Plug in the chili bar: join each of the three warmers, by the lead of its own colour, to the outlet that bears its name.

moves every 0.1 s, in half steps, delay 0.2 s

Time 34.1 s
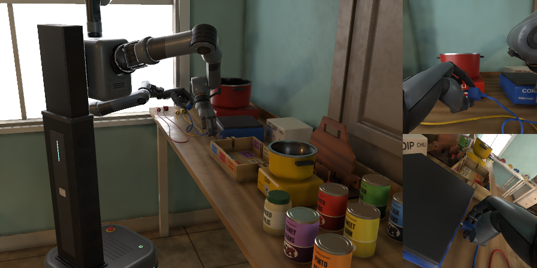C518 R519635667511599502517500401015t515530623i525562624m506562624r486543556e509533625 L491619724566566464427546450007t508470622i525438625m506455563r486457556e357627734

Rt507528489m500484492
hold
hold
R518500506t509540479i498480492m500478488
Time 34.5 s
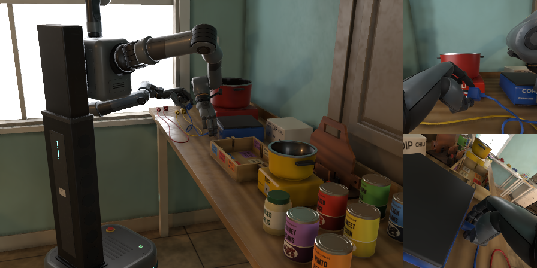C518 R519635667511599501515500401015t514530623i525562624m506562624r486543556e509533626 L491619724566566464427546450007t508470622i525438625m506455563r486457556e357627734

R518500508502502499500t510544475i498478490m500476486
R520500507t511546474i498476489m500474485
R519500505
hold
hold
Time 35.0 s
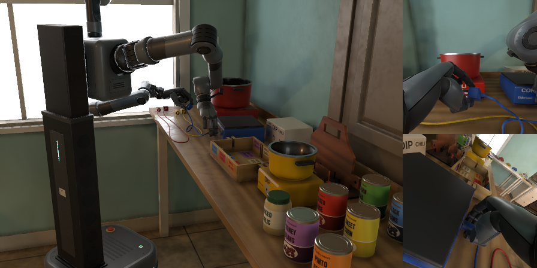C518 R520635668511599502514500401014t514531623i525562624m506562624r486543556e509533626 L491619724566566464427546450007t508470622i525438625m506455563r486457556e357627734

hold
hold
hold
hold
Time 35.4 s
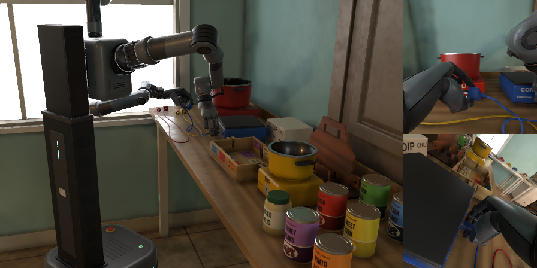C518 R521635668511599502515500401014t515531623i525562624m506562624r486543556e509533626 L491619724566566464427546450007t508470622i525438625m506455563r486457556e357627734

hold
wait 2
Rt509538481i498480492m500479489
Rt503516496i499492498m500491497
Rt500499500i500501500m500501500
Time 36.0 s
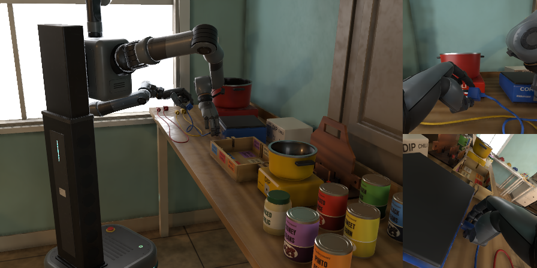C518 R522635668511599502515500401014t515531623i525562624m506561624r486543556e509533626 L491619724566566464427546450007t508470622i525438625m506455563r486457556e357627734

Ri500501500
Rt500499500i500502500m500502500
Rt500499500i500502500m500502500
Rt501495500i500505500m500505500r500499501
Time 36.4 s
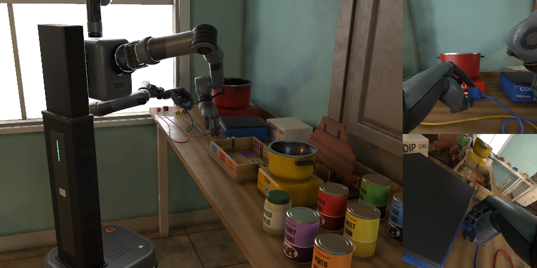C518 R522635668512599502515500401019t515528623i525564624m506563624r486543556e509533626 L492619724566566464427546450007t508470622i525438625m506455563r486457556e357627734

Ri501505500m500505500r500499505
Rt501497500i500503500r500497506
Rt501500500r500498507
Rr500499505
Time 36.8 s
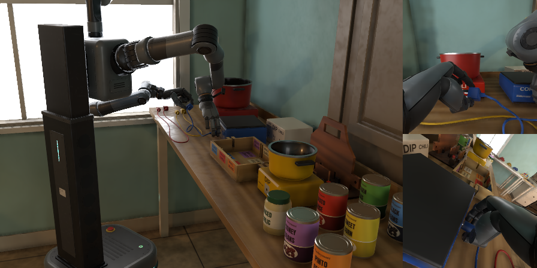C518 R522635668512599502515500401028t516524623i525569624m506568624r487542559e509533626 L492619724566566464427546450007t508470622i525438625m506455563r486457556e357627734

R497494499r500500504
R493488499
R484476498
R474466496
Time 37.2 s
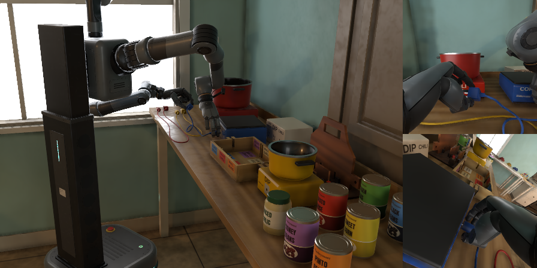C518 R522634668512599502515500401028t516524623i526569624m506569624r487540566e509533625 L492620724566566464427546450007t508470622i525438625m506455563r486457556e357627734

R466458492
R462458492
R466466492
R474478496
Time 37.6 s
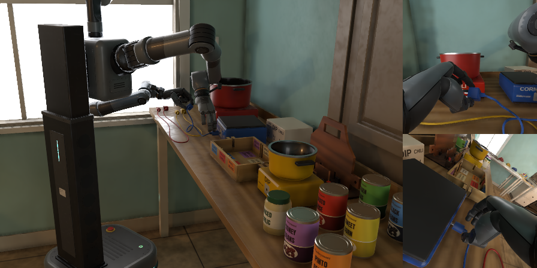C518 R515625667512599502515501401028t516524623i526569624m506569624r487540566e505532619 L492619724566566464427546450007t508470622i525438625m506455563r486457556e357627734

R486488497
hold
hold
hold
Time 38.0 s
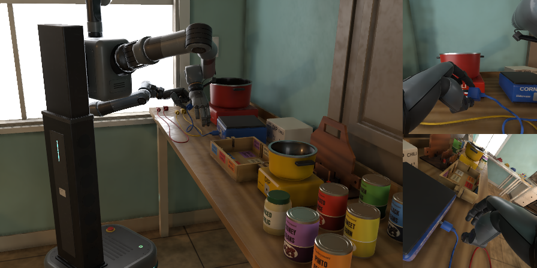C518 R511622666512599502515500401028t516524623i526569624m506569624r487540566e504532616 L492619724566566464427546450007t508470622i525438625m506455563r486457556e357627734

R506492504t500497500i500504500m500504500
R516480508502498504500
R534464514501496508500m500503500
R549452519502494510500
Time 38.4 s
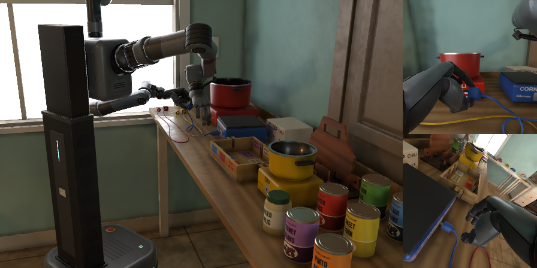C518 R513620667511599502515501401033t516522623i526572624m506572624r487540566e503531616 L492619724566566464427546450007t508470622i525438625m506455563r486457556e357627734

R562444524504494514500
R571442529504492516500
R581454533504490516500
R588470535503490518500e517486536
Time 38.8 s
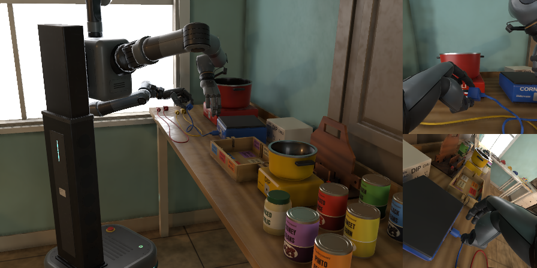C518 R525609672501600505520505402035t516521623i526573624m506573624r487540566e502530615 L492619724566566464427546450007t508470622i525438625m506455563r486457556e357627734

R593484537504490520500e522482553
R597494540504488520500e527490565
R599502541504488520500e531502574
R599510539504490520500e530508583
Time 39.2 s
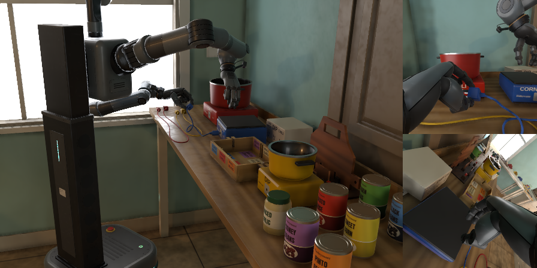C518 R547604680483598507527512404035t516521623i526573624m506573624r487540566e507527626 L492619724566566464427546450007t508470622i525438625m506455563r486457556e357627734

R597518540503490518500
R592526539501488519500
R584534534501490517500
R570536527501492513500
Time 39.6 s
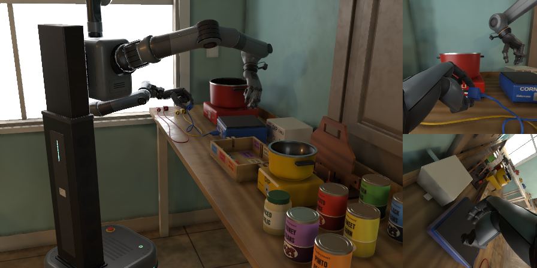C518 R565607688469595507532517407035t516521623i526573624m506573624r487540566e514531645 L492619724566566464427546450007t508470622i525438625m506455563r486457556e357627734

R549528519501494508500
R529518512502496504500
R513510505501498502500
hold
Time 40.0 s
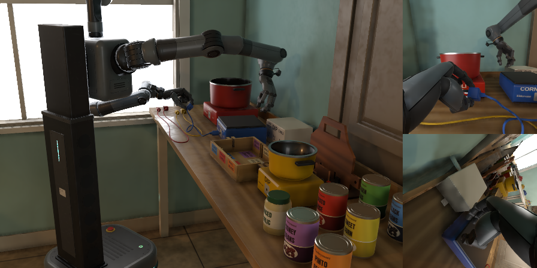C518 R576612692461592506534521408035t516521623i526573624m506573624r487540566e516542661 L492620724566566464427546450007t508470622i525438625m506455563r486457556e357627734

hold
hold
R499512498
R497526499
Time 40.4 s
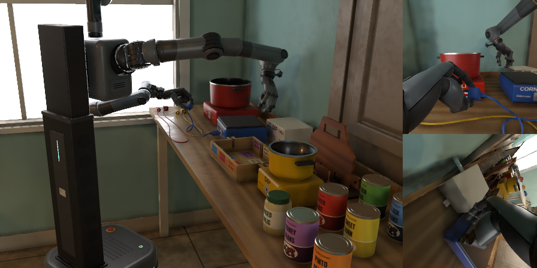C518 R577613692461592506535521409035t516521623i526573624m506573624r487540566e516543662 L492619724566566464427546450007t508470622i525438625m506455563r486457556e357627734

R498542501
R500552500
R497554499499500498500
R494546496
